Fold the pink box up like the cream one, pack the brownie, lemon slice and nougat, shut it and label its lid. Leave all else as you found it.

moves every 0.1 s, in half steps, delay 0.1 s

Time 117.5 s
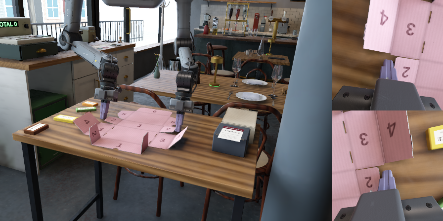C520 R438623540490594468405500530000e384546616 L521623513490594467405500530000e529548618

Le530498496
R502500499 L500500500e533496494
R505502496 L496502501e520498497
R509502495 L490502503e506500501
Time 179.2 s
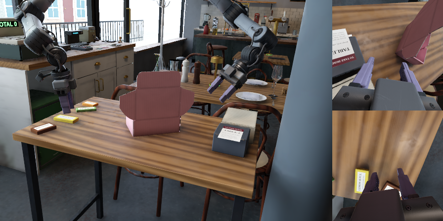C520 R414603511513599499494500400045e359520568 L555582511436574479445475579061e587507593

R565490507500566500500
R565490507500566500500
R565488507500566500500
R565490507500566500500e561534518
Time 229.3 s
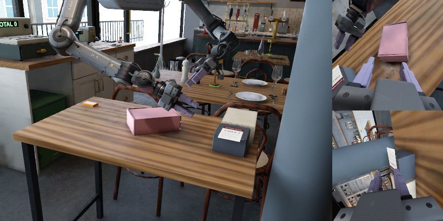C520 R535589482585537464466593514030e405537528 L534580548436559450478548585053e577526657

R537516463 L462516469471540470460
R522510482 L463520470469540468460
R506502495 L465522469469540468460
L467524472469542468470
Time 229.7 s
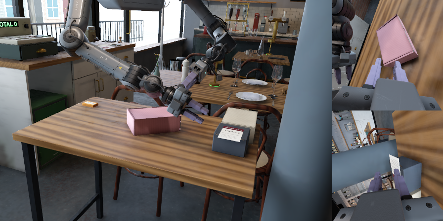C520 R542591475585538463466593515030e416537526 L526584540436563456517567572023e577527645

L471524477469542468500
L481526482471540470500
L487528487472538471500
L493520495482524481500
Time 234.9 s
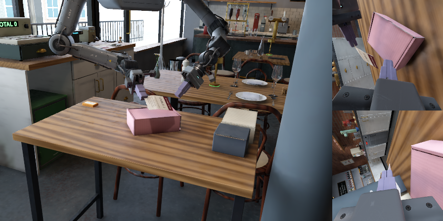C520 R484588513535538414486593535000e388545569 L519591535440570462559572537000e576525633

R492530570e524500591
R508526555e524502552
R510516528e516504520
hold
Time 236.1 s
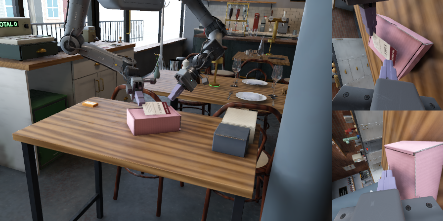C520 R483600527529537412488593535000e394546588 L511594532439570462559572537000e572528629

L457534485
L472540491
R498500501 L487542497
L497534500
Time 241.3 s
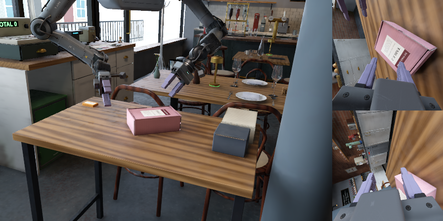C520 R448593521529538412488593536060e365529583 L510586536440570461559572537055e573527631

L549484522
L526492513
hold
hold
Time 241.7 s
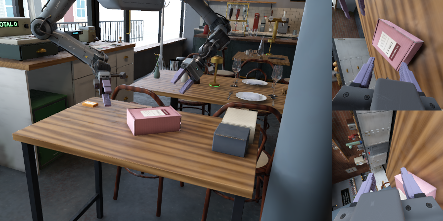C520 R448593521529538412488593536060e365529583 L519583540439570462559572537059e579523637

hold
hold
hold
hold
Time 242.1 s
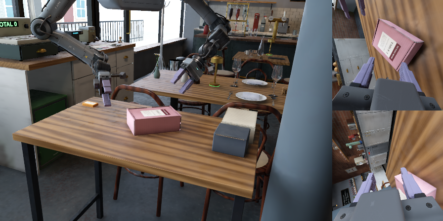C520 R448593521529538412488593536060e365529583 L519583540439570462559572537059e579523637

hold
hold
hold
hold
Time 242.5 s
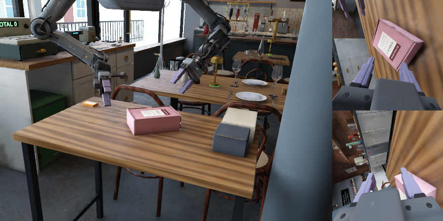C520 R448593521529538412488593536060e365529583 L519583540439570462559572537059e579523637

done
